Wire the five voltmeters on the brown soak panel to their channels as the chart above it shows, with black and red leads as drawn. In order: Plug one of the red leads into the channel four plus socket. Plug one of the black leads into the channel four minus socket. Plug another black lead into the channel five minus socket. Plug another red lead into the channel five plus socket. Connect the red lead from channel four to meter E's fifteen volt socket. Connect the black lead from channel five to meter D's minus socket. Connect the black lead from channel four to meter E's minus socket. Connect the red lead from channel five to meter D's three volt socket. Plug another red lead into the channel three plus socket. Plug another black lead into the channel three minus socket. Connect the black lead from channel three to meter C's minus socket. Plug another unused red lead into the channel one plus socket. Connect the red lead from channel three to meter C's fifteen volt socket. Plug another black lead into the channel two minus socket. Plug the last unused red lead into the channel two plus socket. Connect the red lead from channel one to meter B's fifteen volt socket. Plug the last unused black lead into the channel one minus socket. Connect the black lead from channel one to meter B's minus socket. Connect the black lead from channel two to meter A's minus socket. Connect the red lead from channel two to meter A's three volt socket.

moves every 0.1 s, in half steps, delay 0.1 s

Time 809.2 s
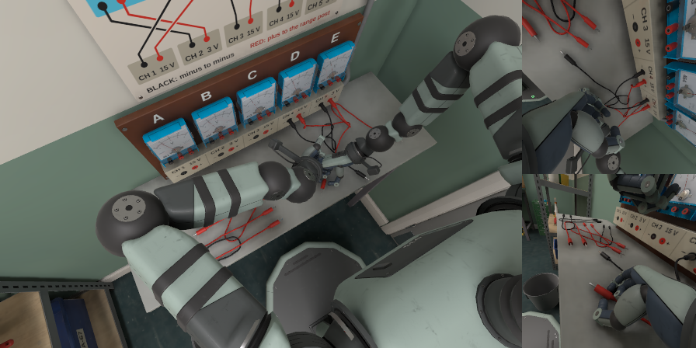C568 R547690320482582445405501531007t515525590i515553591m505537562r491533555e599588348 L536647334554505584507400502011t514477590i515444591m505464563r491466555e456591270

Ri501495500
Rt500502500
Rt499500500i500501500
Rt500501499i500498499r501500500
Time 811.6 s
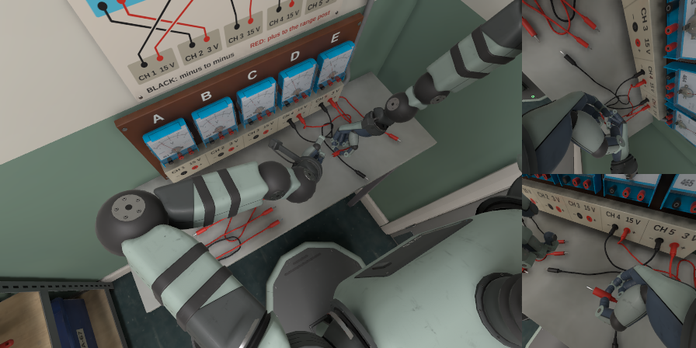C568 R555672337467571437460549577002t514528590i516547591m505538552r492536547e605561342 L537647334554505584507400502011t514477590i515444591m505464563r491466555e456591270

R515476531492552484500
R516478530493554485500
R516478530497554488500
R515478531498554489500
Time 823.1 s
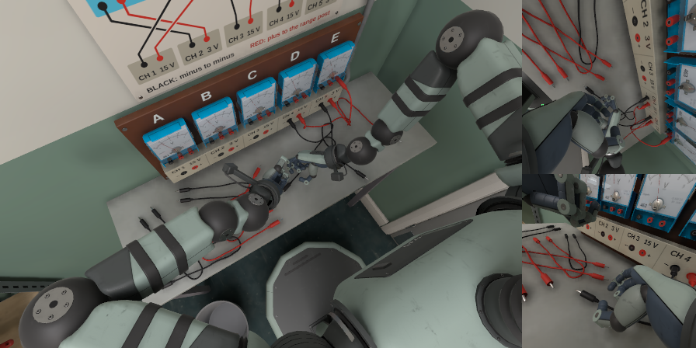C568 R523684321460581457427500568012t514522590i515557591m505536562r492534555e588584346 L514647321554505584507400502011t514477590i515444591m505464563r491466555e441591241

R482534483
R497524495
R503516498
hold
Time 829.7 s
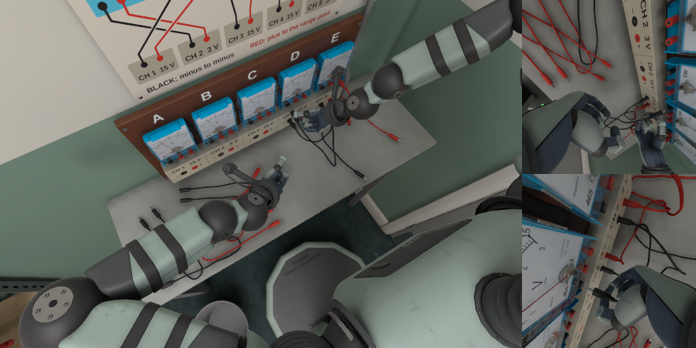C568 R522657356406531514533593518002t514528591i515546592m506537553r491536547e603565344 L513647321554505584507400502011t514477590i515444591m505464563r491466555e441591241

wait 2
R499498506
R497498511
R497498511503500493500
R498496508505500492500
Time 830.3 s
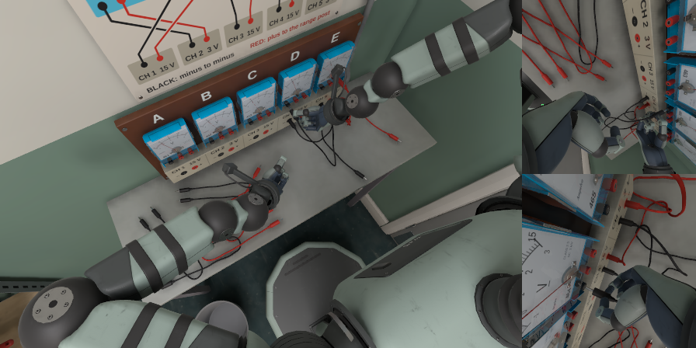C568 R521657357406531514533593518002t514528591i516546592m506537553r491536547e603565344 L513647321554505584507400502011t514477590i515444591m505464563r491466555e441591241

R497492507499500503500
R498492508494502513500t502510496i502491495
R501494509494502513500t502512495i502489494
R500494507497500507500t502513493i502487492
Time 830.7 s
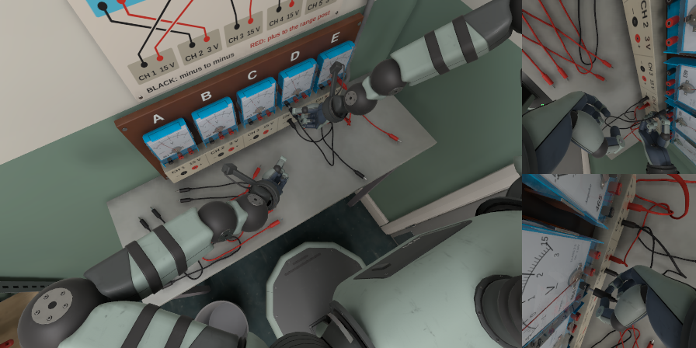C568 R521656358406530514532593517002t514528590i516547592m506537553r491536547e603565344 L513647320554505584507400502011t514477590i515444591m505464563r491466555e441591241

Rt503515492i502485490
Rt503517491i502484489
Rt504518490i504483488
Ri504483488
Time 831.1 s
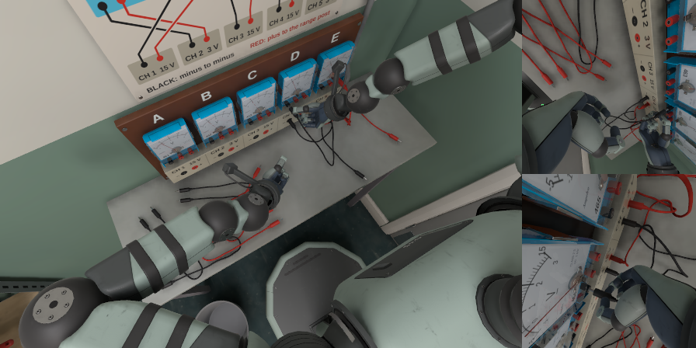C568 R521656359405528513530594516001t513528590i515547592m506537553r491536547e605566344 L513647321554505584507400502011t514477590i515444591m505464563r491466555e441591242

R497496507500500504500
R496494512496500509500
R493492516497500507500
R492492517505502492500
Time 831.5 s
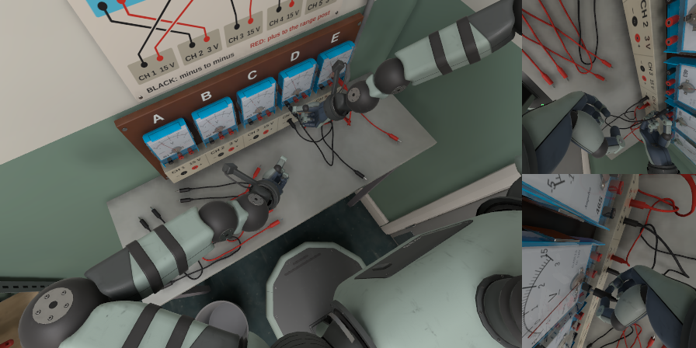C568 R521656359404526512527595515001t514529590i515547592m506537553r491536547e606567344 L513647321554505584507400502011t514477590i515444591m505464563r491466555e441591242

R489490521513502480500
R489490524517502478500
R487490525
R488492526500502507500
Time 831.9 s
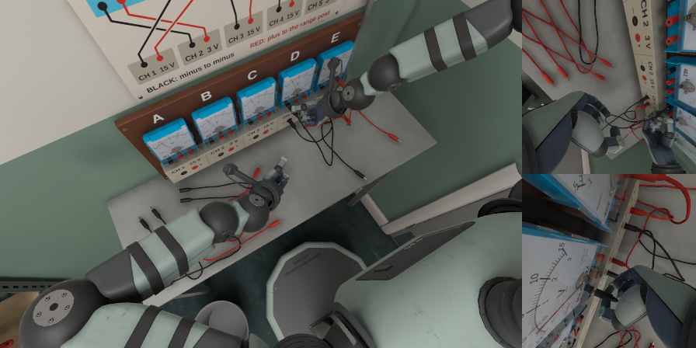C568 R520656360408536514538591519001t512529590i515547592m506537553r491536547e600563343 L514647320554505584507400502011t514477590i515444591m505464563r491466555e441591242

R490492525495502515500
R495494518497500511500
hold
hold
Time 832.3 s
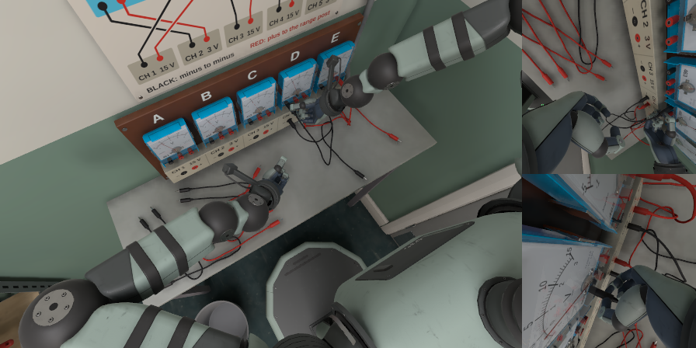C568 R520656361406532513534592517001t511529590i515548592m506537553r491536547e601564343 L514647320554505584507400502011t514477590i515444591m505464563r491466555e441591242

R498494508t505517491 L504500502
R501496502t505512494i503487492m500500502r500499502 L508500505e502508506
R502498496t504503498i501498496m500499506r500499504 L511500507
R506498494t503497500i500505499m500499507r500497506 L516500507
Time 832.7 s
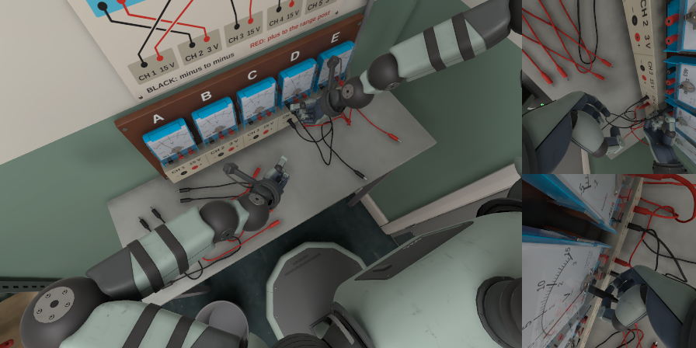C568 R520656361406532514534593518001t512529590i515547593m506537553r491536547e602564344 L514647321554505584507400502011t514477590i515444591m505464563r491466555e441591242

R506498494t502496501i499507500r500498507 L518498505
R510498494t502496501i499506500m500500504r500499505 L518498505
R518494491i499503500 L516498507
R529490489t500499500i500501500 L516498507
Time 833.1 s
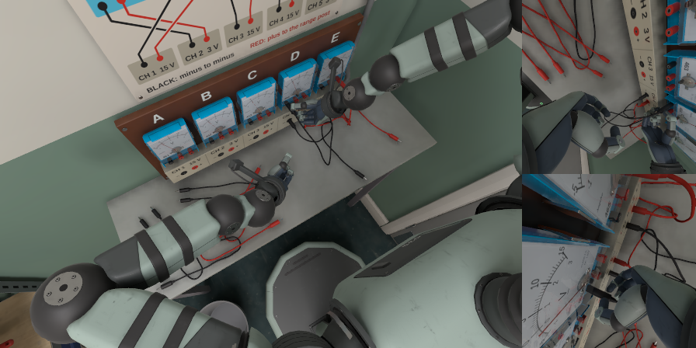C568 R520655361406531514533593518007t515525591i515554592m506536560r491533555e603564344 L517647323554505584507400502011t514477590i515444591m505464563r491466555e442592246

R543486485t499498500i500502500 L518498505
R554484480500498500500 L516498507
R558490473504486495500 L513498506
R554498469510472489500 L509500504
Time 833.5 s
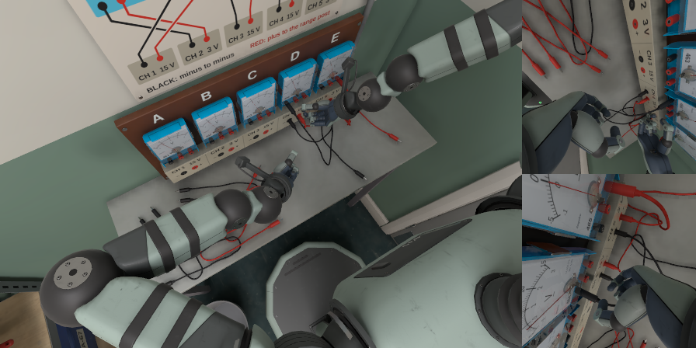C568 R529653358406531514533593518010t514523591i515556591m506536562r491534556e611562342 L520647324554505584507400502011t514477590i515444591m505464563r491466555e444592251

R542504476514460484500
R530506484514452482500
R523508488514450482500
R521508489514448484500e501494497 L501498497
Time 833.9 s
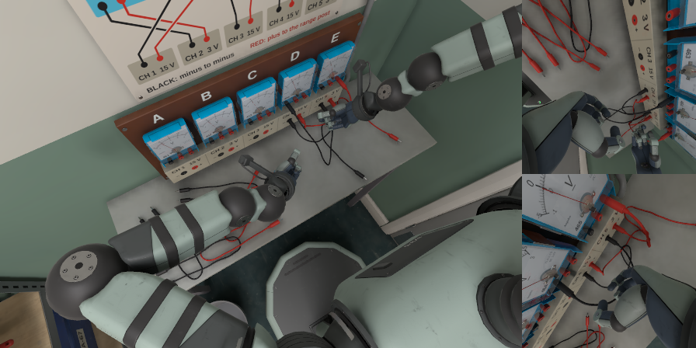C568 R538654352409540492535587535011t514523591i515556591m506536562r491534556e618559340 L521647325554505584507400502011t514477590i515444591m505464563r491466555e444592252

R520506490515446486500e499496498
R518506491513446487500
R516508492511446488500
R514510491510446489500
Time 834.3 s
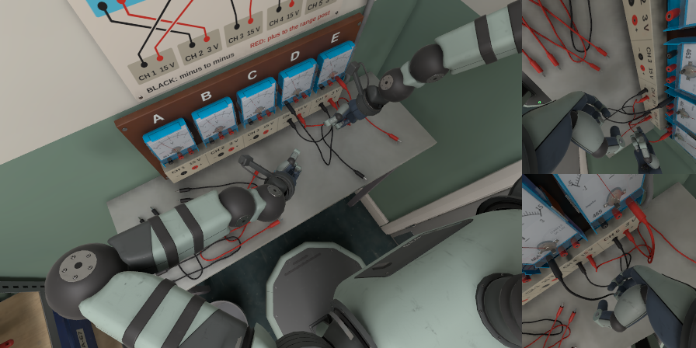C568 R542656350422551464527579555011t514523591i515557591m506536562r491534556e617557339 L521647325554505584507400502011t514477590i515444591m505464563r491466555e444592252

R514510491509444492500
R514510491507444493500
R514508491507444496500
R512508490508444497500
